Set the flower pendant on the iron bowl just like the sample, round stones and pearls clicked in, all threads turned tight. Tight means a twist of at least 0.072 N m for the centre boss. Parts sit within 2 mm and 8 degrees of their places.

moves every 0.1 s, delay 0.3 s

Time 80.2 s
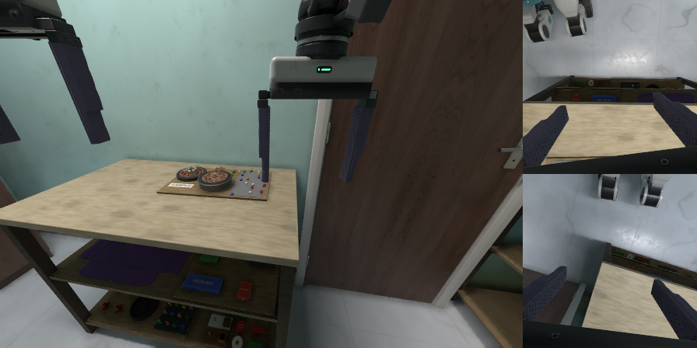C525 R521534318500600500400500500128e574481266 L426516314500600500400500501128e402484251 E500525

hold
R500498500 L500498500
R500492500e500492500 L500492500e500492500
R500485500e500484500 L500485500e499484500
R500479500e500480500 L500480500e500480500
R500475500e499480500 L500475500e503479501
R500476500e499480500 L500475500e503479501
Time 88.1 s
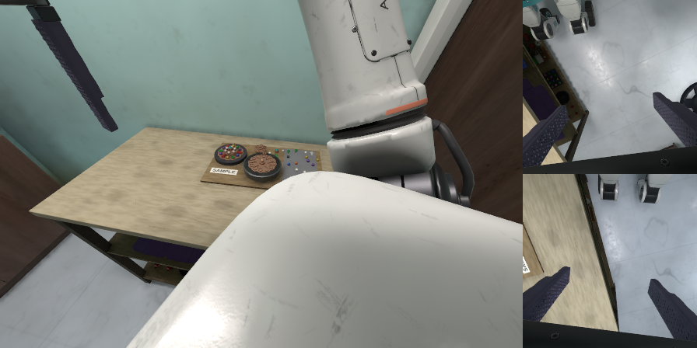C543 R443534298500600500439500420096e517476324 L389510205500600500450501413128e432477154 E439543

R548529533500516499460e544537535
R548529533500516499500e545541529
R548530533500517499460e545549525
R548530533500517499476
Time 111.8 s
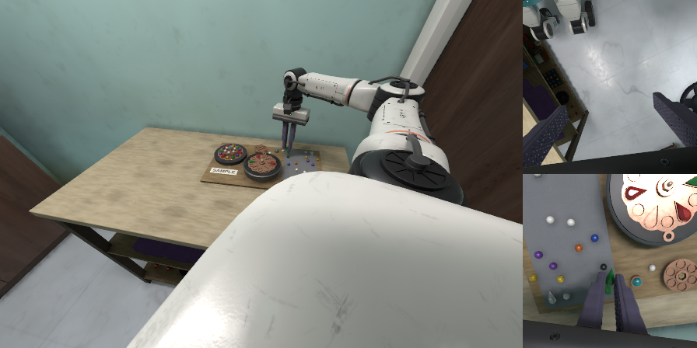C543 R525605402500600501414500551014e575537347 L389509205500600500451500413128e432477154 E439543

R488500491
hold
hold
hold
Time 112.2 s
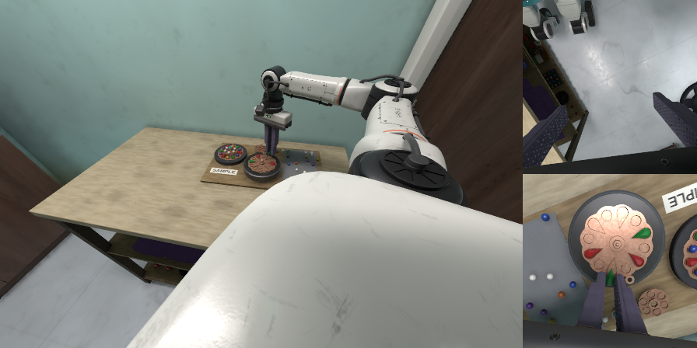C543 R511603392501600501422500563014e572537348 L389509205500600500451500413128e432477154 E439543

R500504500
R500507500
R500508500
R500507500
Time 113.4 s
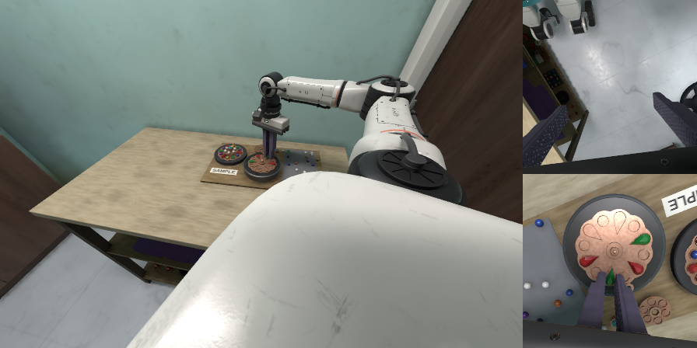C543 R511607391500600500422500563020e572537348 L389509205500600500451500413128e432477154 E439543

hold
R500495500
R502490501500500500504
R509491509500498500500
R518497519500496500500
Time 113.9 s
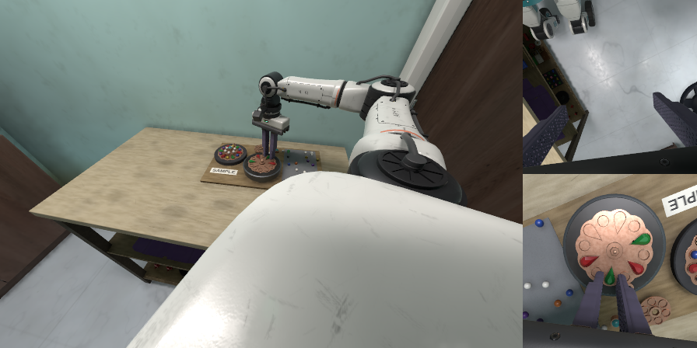C543 R511606391500600500422500563020e572537348 L389509205500600500451500413128e432477154 E439543

R528504529500494500500
R534508536500492500500
R537512539500491500500
R536515538501491500500
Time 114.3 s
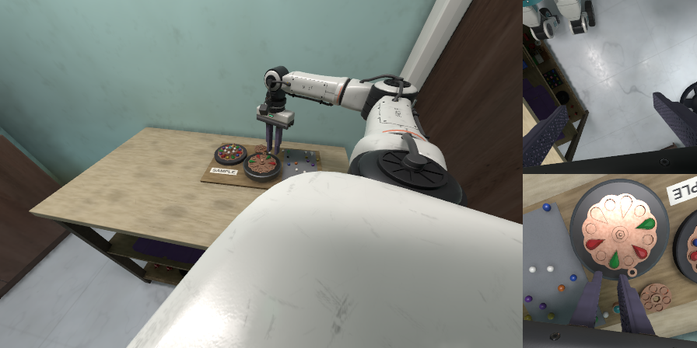C543 R518605399500600500418500558024e573537348 L389509205500600500451500413128e432477154 E439543

R528514529501493500500
R517510519501496500500
R508505510
hold
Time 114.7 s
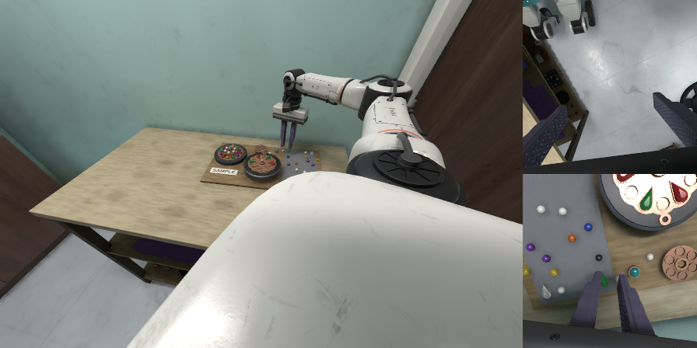C543 R533610414499600499412500547024e570538349 L389509205500600500451500413128e432477154 E439543

hold
hold
R500505500
R500510500
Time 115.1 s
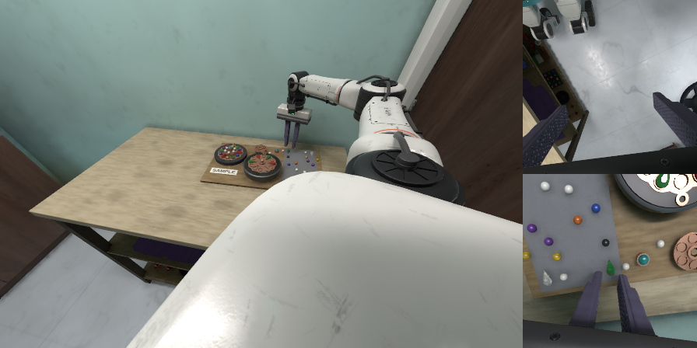C543 R535612417500600500411500546024e569538350 L389509205500600500451500413128e432477154 E439543

R500512500
R500510500
R500506500
R500502500500501500487
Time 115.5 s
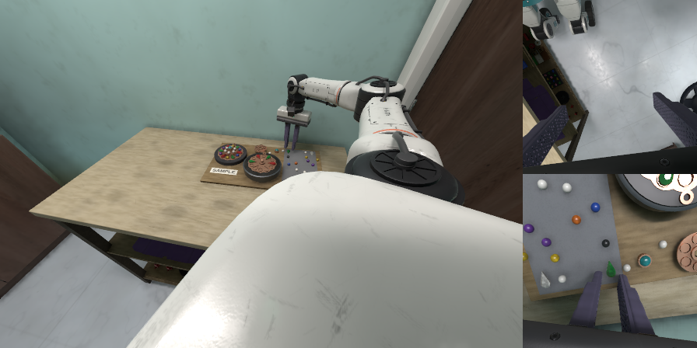C543 R535615417500600500411500546024e568538350 L389509205500600500451500413128e432477154 E439543

R500501500
hold
hold
hold
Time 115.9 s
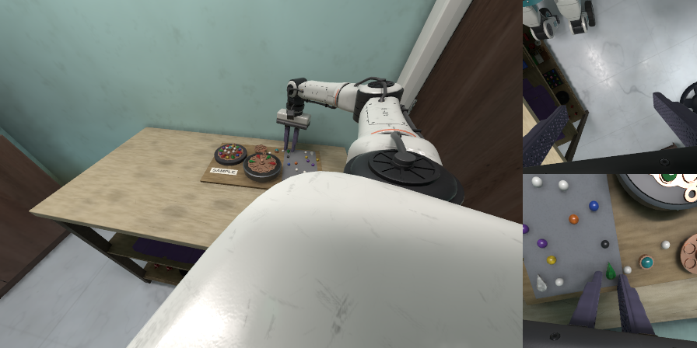C543 R535617417500600500412500547024e568538350 L389509205500600500451500413128e432477154 E439543

hold
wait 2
R500492500
R499485499500502500500
R496487493500511500500
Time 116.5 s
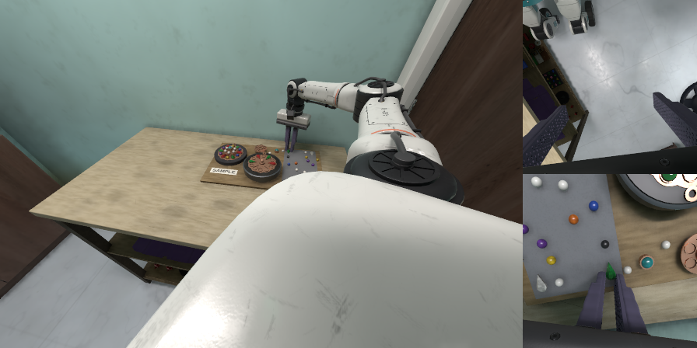C543 R535617417500600500412500547014e568538350 L389509205500600500451500413128e432477154 E439543

R491491485500523500500
R487491477500535500500
R484489472499544500500
R482489469499548500500
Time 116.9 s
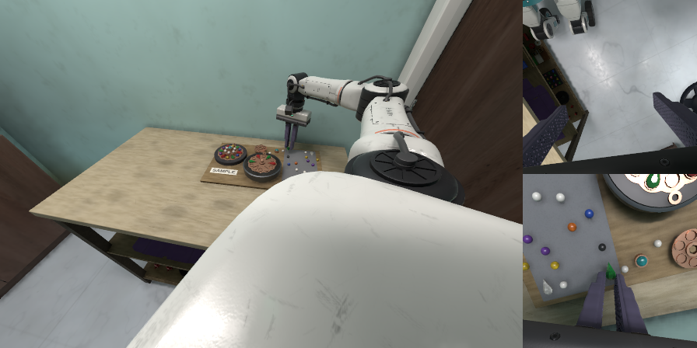C543 R533612414500600501422499562014e571537349 L389509205500600500451500413128e432477154 E439543

R482490469499549500500
R483491469499549501500
R483492469499549501500
R483494470499549500500e505501498
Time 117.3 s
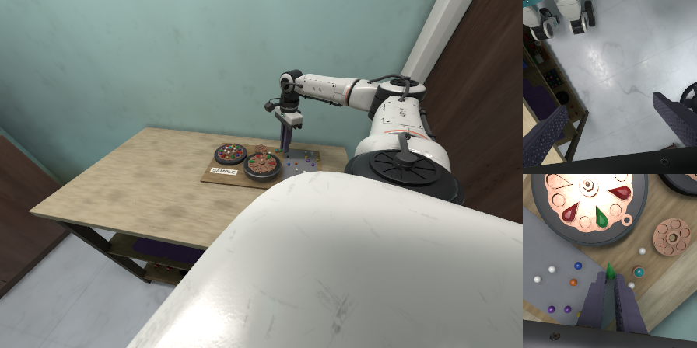C543 R526607401501600501481499598014e577536346 L389509205500600500451500413128e432477154 E439543

R482496470500549500500e503502499
R482497470500549500500e503501499
R483498469499549500500e500501500
R482499469499549501500
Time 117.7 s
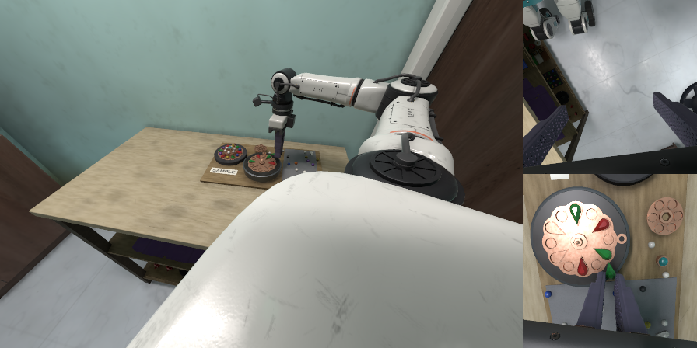C543 R518604387500600501553499585014e579536344 L389509205500600500451500413128e432477154 E439543

R483500471499547501500
R487500478499536500500
R492500486500524500500
R496501493500512500500
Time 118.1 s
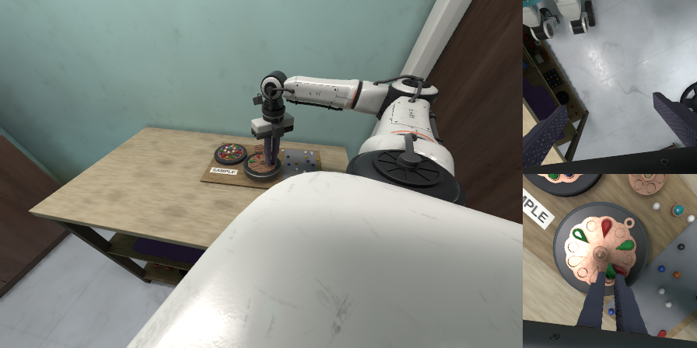C543 R510603374500600500596500527014e579536344 L389509205500600500451500413128e432477154 E439543

hold
hold
hold
R500503500
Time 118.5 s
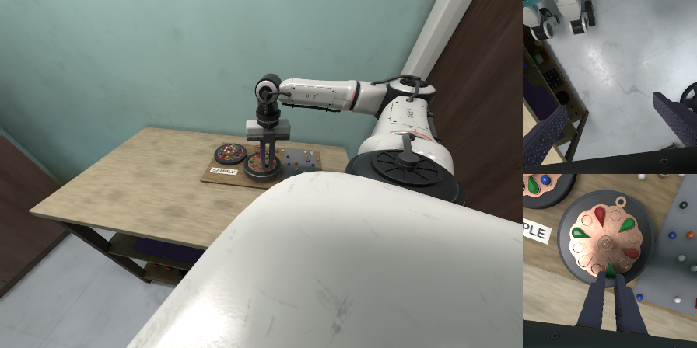C543 R508603370500600500600500505014e578536345 L389509205500600500451500413128e432477154 E439543

R500506500
R500508500
R500507500
R500504500
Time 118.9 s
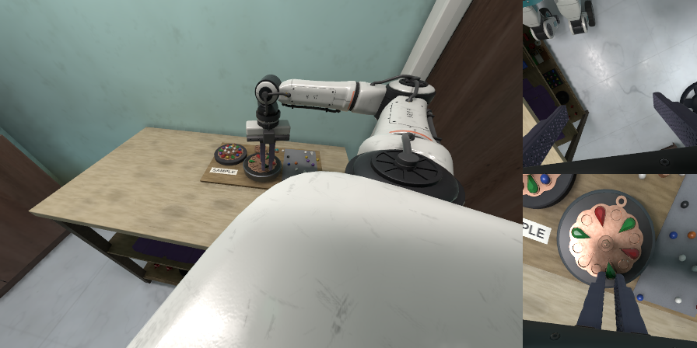C543 R508605370500600500600500505014e578536345 L389509205500600500451500413128e432477154 E439543

R500502500500500500510
R500501500500500500505
hold
hold
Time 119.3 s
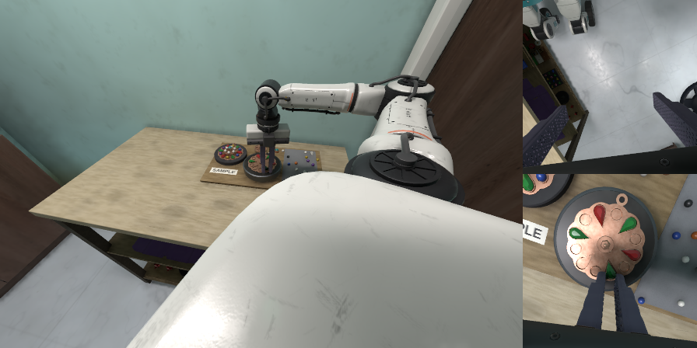C543 R508607370500600500600500505014e578536345 L389509205500600500451500413128e432477154 E439543

hold
hold
hold
hold
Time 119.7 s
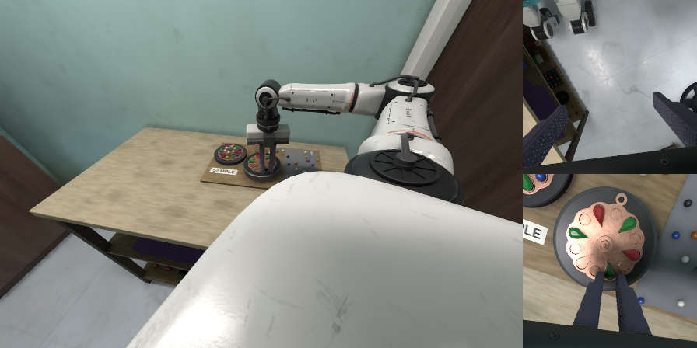C543 R508607370500600500600500505019e578536345 L389509205500600500451500413128e432477154 E439543

R499495500
R502489500500501500505
R513491499500502500500
R526496497500502500500
R540500495500503500500e531499476
R549503493500505500500e537500467
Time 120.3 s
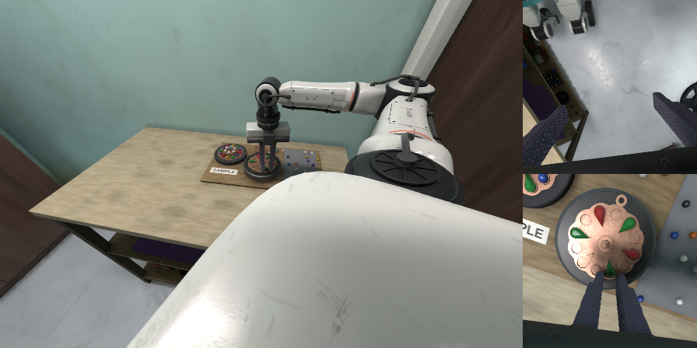C543 R509604369500600500600500504019e581535343 L389509205500600500451500413128e432477154 E439543

R553506493499506500500e537497462
R553508493499505500500e532496461
R553512493500505500500e529497459
R551514493500505500500e524496460
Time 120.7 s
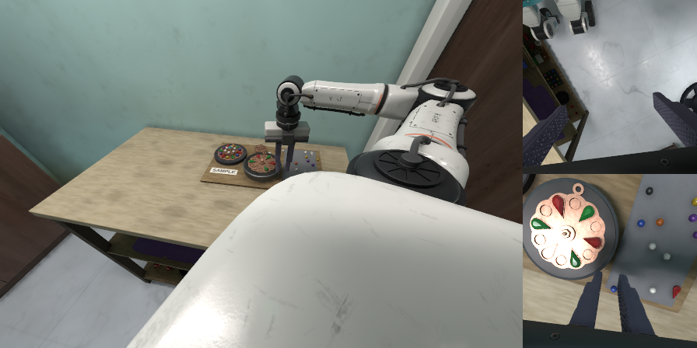C543 R527605367500600500600500498024e596535329 L389509205500600500450500413128e432477154 E439543

R539512494500504499500e515497472
R525509497e508501484
R512505499e503500493
hold
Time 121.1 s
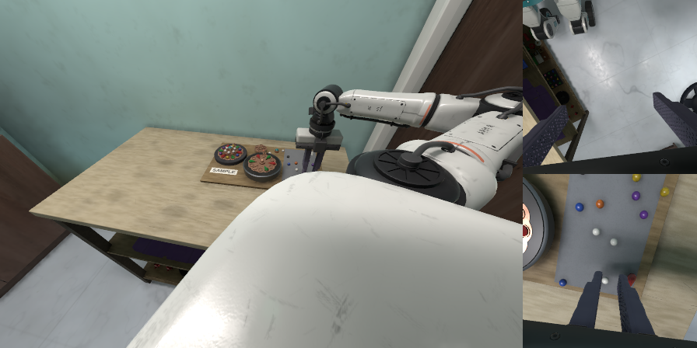C543 R550610364500600500600500490024e606533313 L389509205500600500451500413128e432477154 E439543

R500499500500501500500
hold
R500501500
R500506500
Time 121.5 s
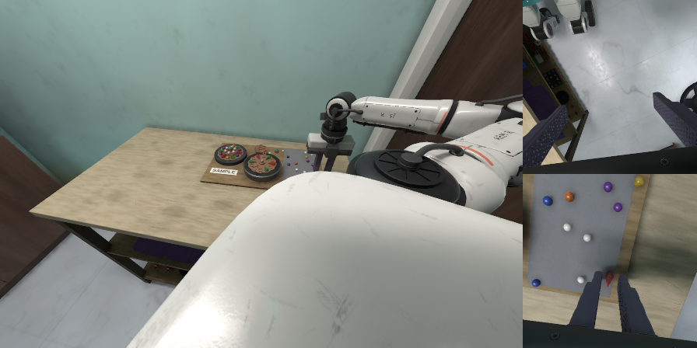C543 R555612363500600500599500489024e607534310 L389509205500600500451500413128e432477154 E439543

R500510500
R500510501
R500509500
R500506500
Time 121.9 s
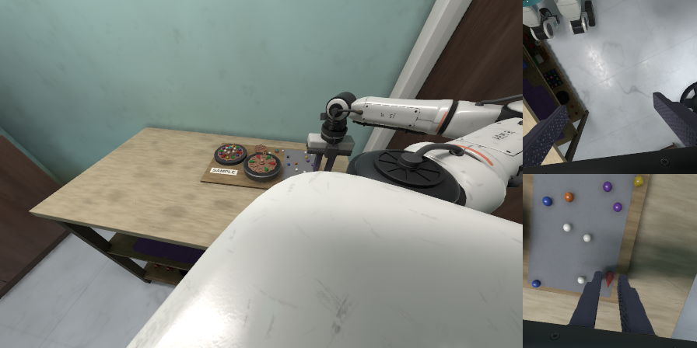C543 R555614363500600500599500489024e607534311 L389509205500600500451500413128e432477154 E439543

R500503500500501500487
hold
hold
hold
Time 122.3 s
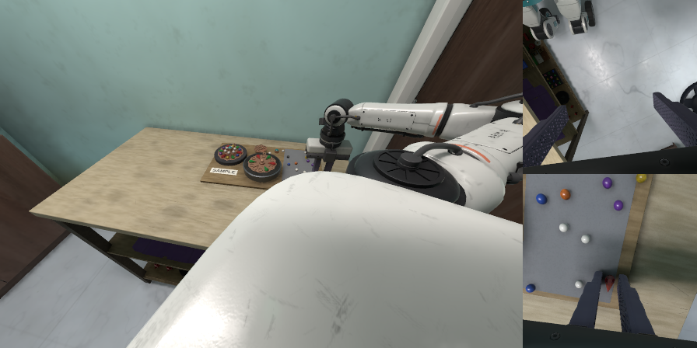C543 R555617363500600500599500488024e607534311 L389509205500600500451500413128e432477154 E439543

hold
hold
R500492500
R499485500500498500500
R491487501500488500500
